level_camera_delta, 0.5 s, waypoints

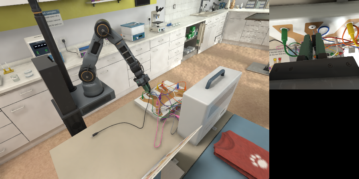R 48 617 854, 41 85 -33, 64 -1 77, 11. Base. Camera 699, -5 58 81, 100 8 0

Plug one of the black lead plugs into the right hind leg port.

R497506499500500500489 B500500500
